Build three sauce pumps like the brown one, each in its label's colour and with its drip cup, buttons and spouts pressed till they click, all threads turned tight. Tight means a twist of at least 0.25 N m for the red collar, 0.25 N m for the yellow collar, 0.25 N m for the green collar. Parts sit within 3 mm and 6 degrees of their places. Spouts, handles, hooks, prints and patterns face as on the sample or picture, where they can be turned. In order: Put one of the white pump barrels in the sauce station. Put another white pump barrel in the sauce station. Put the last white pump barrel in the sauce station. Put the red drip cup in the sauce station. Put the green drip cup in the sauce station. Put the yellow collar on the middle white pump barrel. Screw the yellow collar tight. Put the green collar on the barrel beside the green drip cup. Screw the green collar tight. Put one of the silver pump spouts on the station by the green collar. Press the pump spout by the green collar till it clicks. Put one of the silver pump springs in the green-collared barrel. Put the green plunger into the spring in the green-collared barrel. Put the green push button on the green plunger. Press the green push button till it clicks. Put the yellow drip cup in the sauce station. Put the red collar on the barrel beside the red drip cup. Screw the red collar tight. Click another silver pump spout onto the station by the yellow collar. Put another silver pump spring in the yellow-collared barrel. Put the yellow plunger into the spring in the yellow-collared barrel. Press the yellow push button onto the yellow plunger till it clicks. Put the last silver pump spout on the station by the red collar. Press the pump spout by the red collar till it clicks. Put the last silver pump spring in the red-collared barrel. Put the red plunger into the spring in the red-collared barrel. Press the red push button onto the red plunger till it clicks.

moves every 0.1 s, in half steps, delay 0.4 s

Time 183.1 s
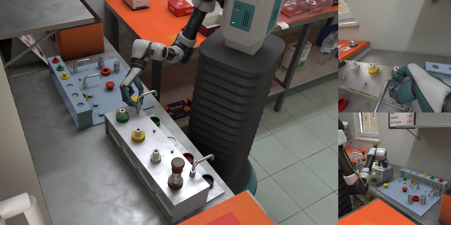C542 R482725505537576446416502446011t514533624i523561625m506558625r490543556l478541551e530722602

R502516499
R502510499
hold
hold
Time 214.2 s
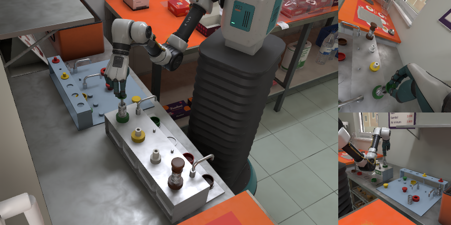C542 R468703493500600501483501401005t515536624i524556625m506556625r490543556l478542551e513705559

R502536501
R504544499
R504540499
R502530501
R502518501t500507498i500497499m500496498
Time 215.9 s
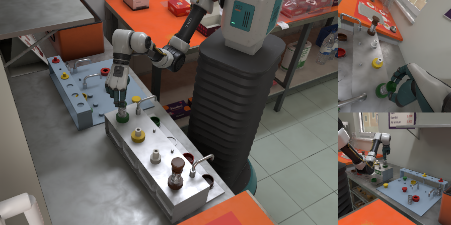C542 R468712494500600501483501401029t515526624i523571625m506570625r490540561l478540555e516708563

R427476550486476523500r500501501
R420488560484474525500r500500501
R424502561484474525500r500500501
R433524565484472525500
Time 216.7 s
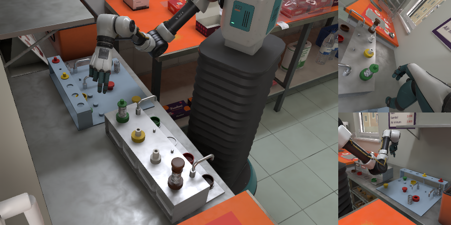C542 R446704507481597485507486401055t515512624i523582625m506582625r490540566l478539560e494701593

R485582565490476530500
R494580552490478532500
R501576539493478533500
R505570526493480535500
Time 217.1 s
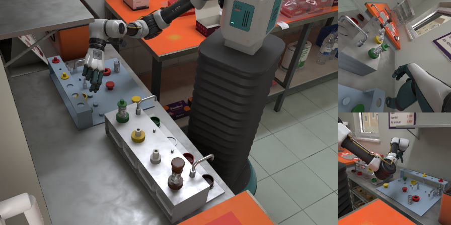C542 R436718521467590472529482406055t515512624i523582625m506582625r490540566l478539560e492694619

R507566517493482535500
R506566507496482537500
R501562498498482536500
R497550490500484529500
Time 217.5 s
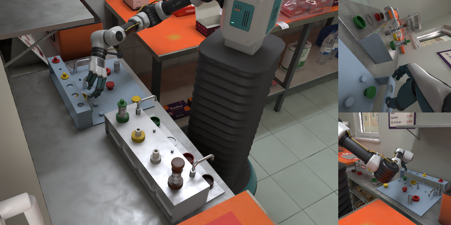C542 R434735531454579460548484413055t515512624i523582625m506582625r490540566l478539560e495692630

R492536488502486520500
R493516491503492510500
R499504496
hold
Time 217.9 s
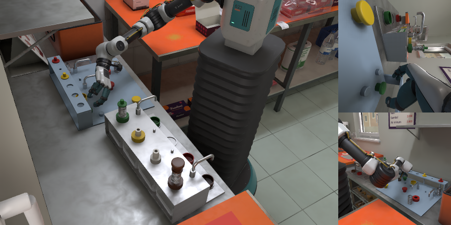C542 R434748532441565451560495421055t515512624i523582625m506582625r490540566l478539560e501699628

hold
hold
R493504491
R485514484
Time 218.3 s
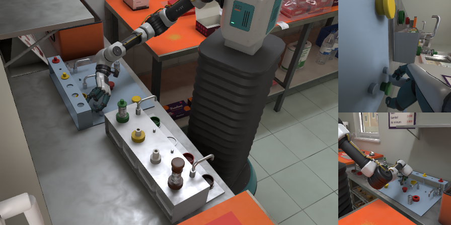C542 R433751530440562449564500423055t515512624i523582625m506582625r490540566l478539560e501701625

R482516482
R486512487t500506500i500494500m500494500
R491506492t500512500i500488500m500488500
Rt500512500i500488500m500488500
Rt501500500i501500500m500499500
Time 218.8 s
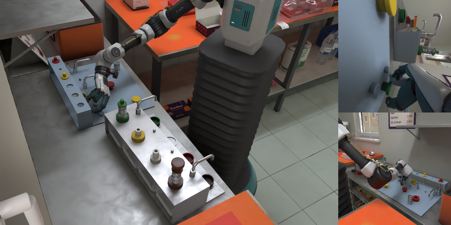C542 R431754528440562449564500423055t515512624i523582625m506582625r490540566l478539560e501703620

Rt501508499i500498500m500498499r500500499l500501499
Rt502522495i499491498m500492497r500500497l501500497
Rt503532490i498484496m500485495l501501497
Ri498484496r500500497
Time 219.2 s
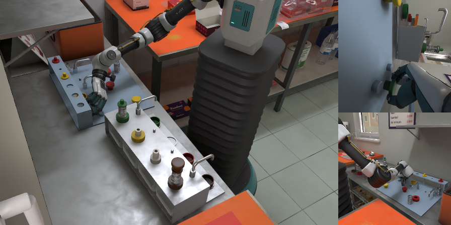C542 R429755527440562449564500423037t515520625i524572625m506572625r490540566l478539560e501704617

Rt503531489i498481495m499483494r500500497l501501498
Rl500500498
Ri497482495m500483494r500500497l500500498
Ri497487496m501482494l500500498
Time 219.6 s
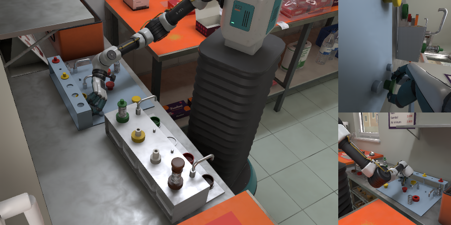C542 R429755527440562449564500423033t515524624i524573625m506572625r490540563l479539557e501704618

Ri497488497r500501497l500501498
hold
Rl500501498
Rt502530489r500501499
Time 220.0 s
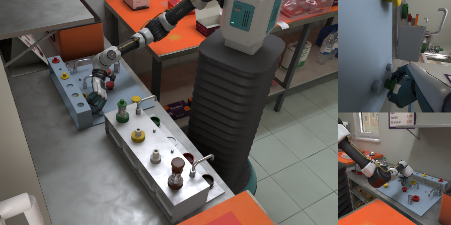C542 R429755527440561449564500423030t516525624i525568624m505572625r490540560l479540554e501704618

R510490505
R523476516
R531464522501500502500i497487496m501481493r499501499l500501499
R533460522
R535454507500498500500
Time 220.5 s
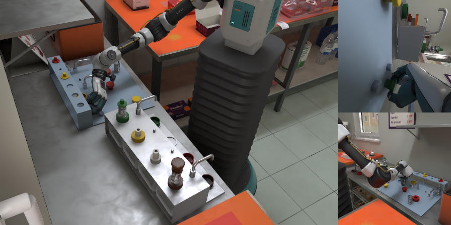C542 R429755527440562449564500423030t515525624i525568625m505572625r490541557l478541552e501704618

R535440486500494500500
R539424468501492502500
R542412459501490502500
R543406454500490500500
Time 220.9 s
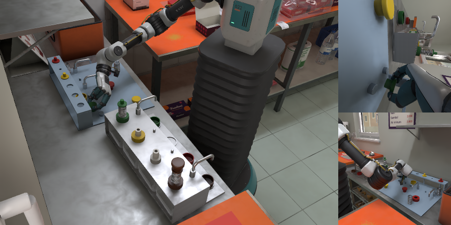C542 R434749531439561449564500423030t515525624i525568625m505572625r490542556l478542551e501699630

R543400454499490498500
R544402452499490498500
R546408449
R552416441500494500500
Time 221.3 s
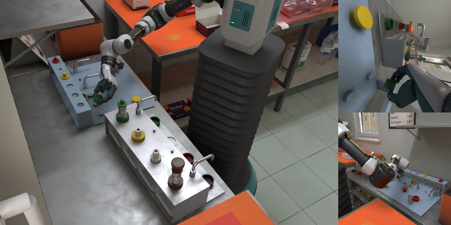C542 R442733525442561446569501427030t515525624i525568625m505572625r490542556l478542551e498695632

R557426432500494500500
R562436424500494500500
R562444420498494501500
R557460430500494500500
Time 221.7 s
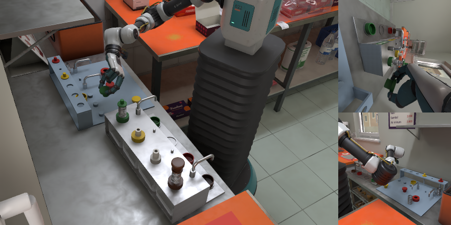C542 R452715516446562443572500431030t515525624i525568625m505572625r490542556l478542551e497697625

R548478443500496500500
R531492464500496500500
R515498485
hold
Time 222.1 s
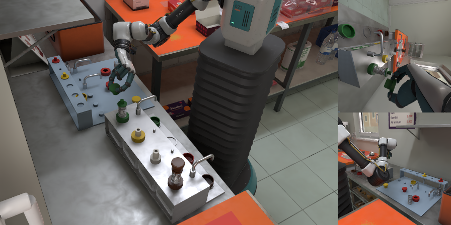C542 R464703501448561440575500434030t515525624i525568625m505572625r490542556l478542551e505710600

hold
hold
R504498499495500505500
R504500499491500511500
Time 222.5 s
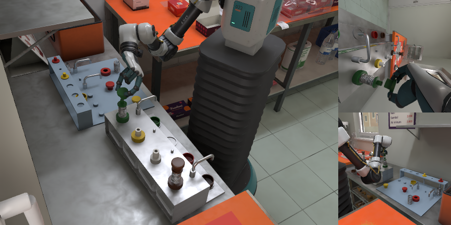C542 R469701494450562439577500436030t515525624i525568625m505572625r490542556l478542551e510713591

R502502501487500518500
R501504502485500521500
R501502502487500518500
R502500499489502513500
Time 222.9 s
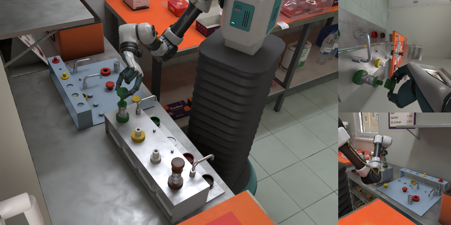C542 R469701494448559438577500436030t515525624i525568625m505572625r490542556l478542551e511714593

R502500499494500508500
hold
R502498499
Rt501529490i497486496m501481492r500501500
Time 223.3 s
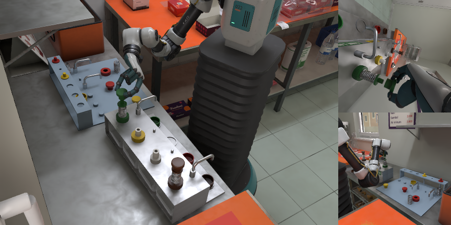C542 R468702495442546433577504436030t515525624i525568625m505572625r490542556l478542551e515716597

hold
R504498499498500501500
R504502501496500501500
R504508501
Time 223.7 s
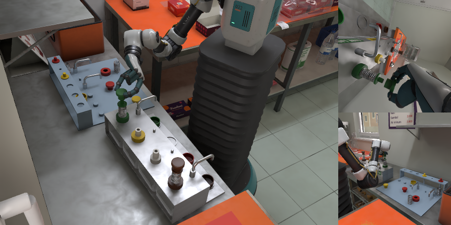C542 R468702494441544432577504436030t515525624i525568625m505572625r490542556l478542551e515717598

R502512501
R502514499
R502514499
R504510499
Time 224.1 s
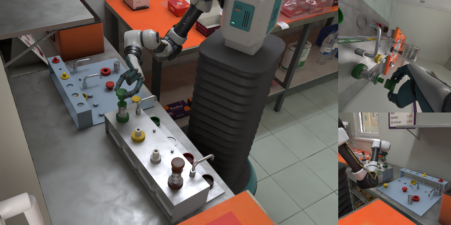C542 R469703495441542432577503436030t515525624i525568625m505572625r490543556l478542551e516717599

hold
hold
hold
R502500499
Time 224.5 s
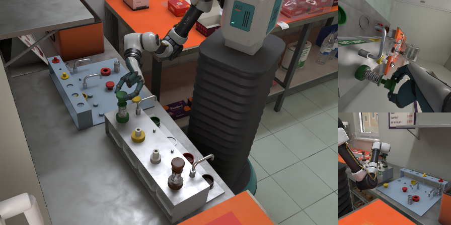C542 R469706495441542431577503436030t515525624i525568625m505572625r490543556l478542551e517718600

R502504499t502523493i497490497m501486495
Rt501508498i499497499m501495498
R502500499t500499500i500501500m500501500
Rt500497500i500503500m500503500
Rt500495500i500505500m500504500
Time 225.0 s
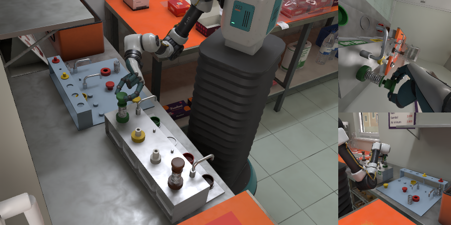C542 R469707495441542431577503436030t515525624i525568625m505572625r490543556l478542551e518718600

R504498499t500488500i499512500m501511500r500498503l501498503
Rt500491500i499512500m501510500r500498506l501497505
Ri499506500m501503500r500500505l501498506
Rr500500503
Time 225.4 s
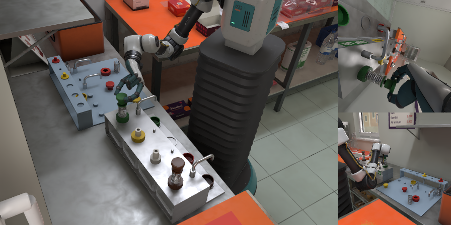C542 R468708495441542431577503436035t515522624i525570625m505575625r490543556l478542551e518718600

Rm500497500r500500502l500500504
Rr500500502l500500502
Rr500500502l500500502
Rr500500502
